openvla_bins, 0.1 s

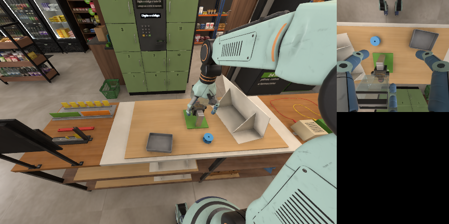R 149 -22 546, 0 68 74, -91 -31 28, 114, tips 0 -66 147, 56 32 147, -56 32 147. Base. Head -4 48. Camera 1559, 0 -67 -74

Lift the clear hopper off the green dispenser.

134 113 137 128 145 147 174 128 130 128 125 127 128 131 127 128 128 128 128 128 128
